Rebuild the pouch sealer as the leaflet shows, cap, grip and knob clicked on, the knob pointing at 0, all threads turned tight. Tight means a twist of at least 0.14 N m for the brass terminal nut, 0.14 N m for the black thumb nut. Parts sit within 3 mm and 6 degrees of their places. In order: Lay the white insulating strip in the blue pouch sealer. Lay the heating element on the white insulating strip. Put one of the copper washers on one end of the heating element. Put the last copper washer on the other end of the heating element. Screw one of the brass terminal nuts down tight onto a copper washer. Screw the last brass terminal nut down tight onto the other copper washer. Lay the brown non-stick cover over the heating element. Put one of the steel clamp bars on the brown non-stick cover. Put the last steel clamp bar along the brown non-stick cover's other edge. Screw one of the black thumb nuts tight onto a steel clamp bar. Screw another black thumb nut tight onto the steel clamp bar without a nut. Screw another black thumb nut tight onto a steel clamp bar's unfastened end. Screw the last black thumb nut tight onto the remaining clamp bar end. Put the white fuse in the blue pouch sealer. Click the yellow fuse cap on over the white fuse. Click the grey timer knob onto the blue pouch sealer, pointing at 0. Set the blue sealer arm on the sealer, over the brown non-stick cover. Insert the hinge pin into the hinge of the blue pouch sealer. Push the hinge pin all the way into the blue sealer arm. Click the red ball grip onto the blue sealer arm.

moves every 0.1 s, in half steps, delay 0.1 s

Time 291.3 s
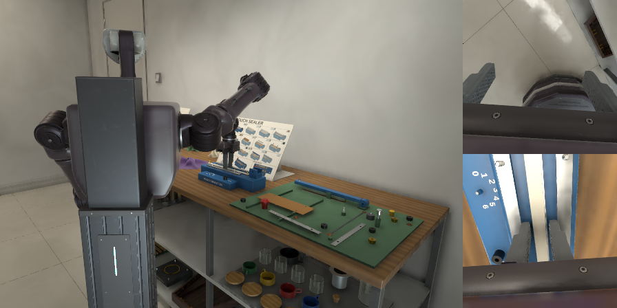C513 R496599607497600497569504572023e520503541 L369649603500600500600500506110e371605516

R519446479502492499500
R542454462500484500500
R564470446501476502500
R578482433500472500500
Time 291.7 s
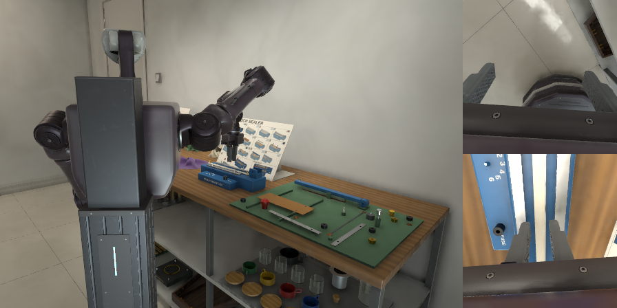C513 R505591600497600498561504579023e526499531 L368649603500600500600500506110e371605516

R580484429500472500500
R578484431502470499500
R578484431502470499500e531492430
R578486431500470500500e515480432
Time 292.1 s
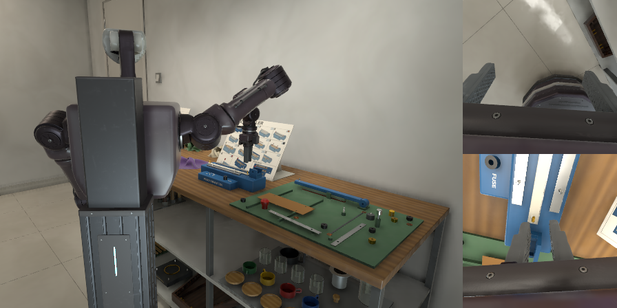C513 R523588585497600498541503591023e537498514 L369649603500600500600500506110e371605516

R578484431500470500500e509478434
R580486429500472497500e510488436
R580488429500472497500e510494439
R581492428500470500500e505496442
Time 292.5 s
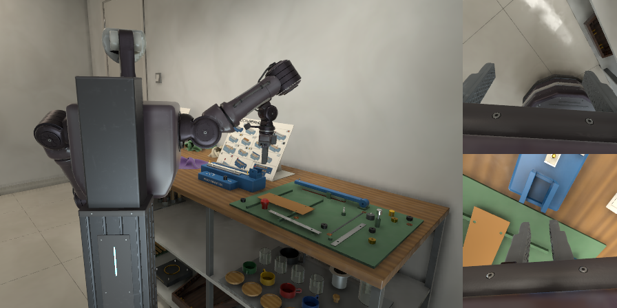C513 R541586570498600499520502598023e540496498 L369649603500600500600500506110e370605516

R581494431502470499500e498492447
R581496431500470497500
R580498429500470497500
R580502429502470499500
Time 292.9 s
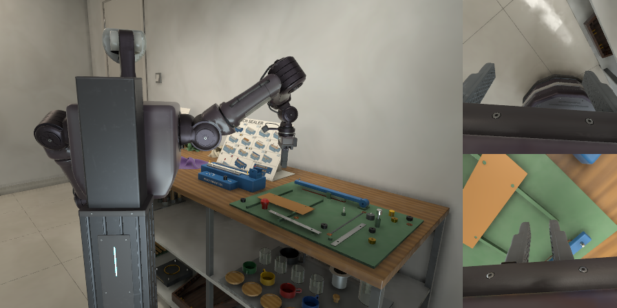C513 R561586554498600499494501600023e539494486 L369649603500600500600500506110e370605516

R579506428500470500500e497498472
R580508429499470498500
R578510431500470497500
R577512432502470499500
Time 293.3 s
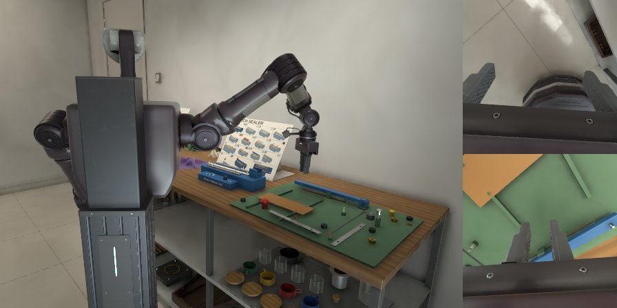C513 R577588541499600499474500597023e538493481 L369649603500600500600500506110e370605516

R577516432502472499500
R578518431500472497500
R578518431500470497500
R577516432500470500500
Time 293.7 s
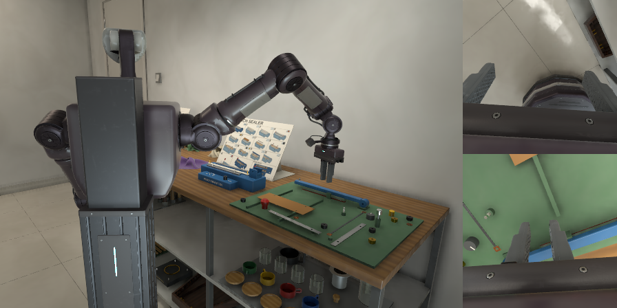C513 R595592526499600500453500589023e538493481 L369649603500600500600500506110e370605516

R578516433502470499500
R574516436500472497500
R564514441500476497500
R550510453502482499500
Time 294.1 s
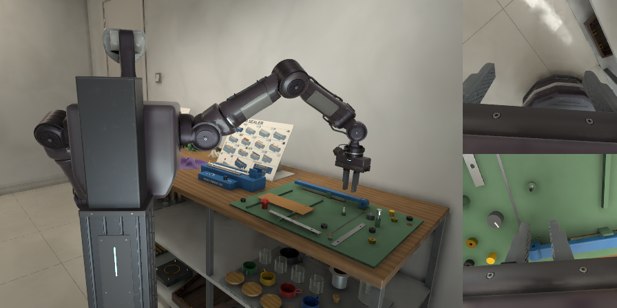C513 R613596512499600500435500576023e542498484 L369649603500600500600500506110e370605516

R535506467502486499500
R520504480499492498500
hold
hold
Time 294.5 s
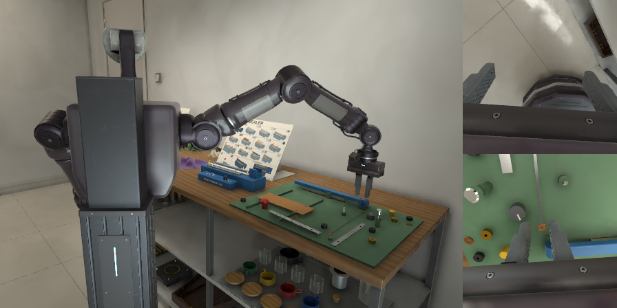C513 R617597508500600500431500572023e544501486 L369649603500600500600500506110e370605516

hold
hold
R488506487
R475514476
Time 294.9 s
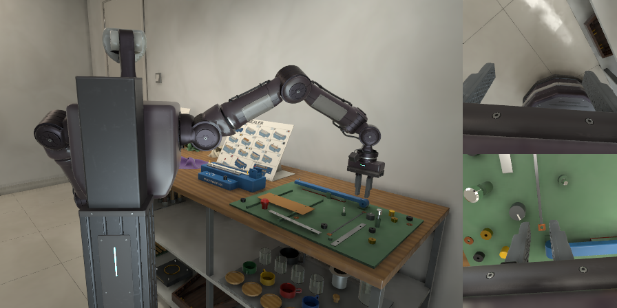C513 R616598508500600500431500572023e543500485 L369649603500600500600500506110e370605516

R458524463
R449532453
R442538448
R445542448
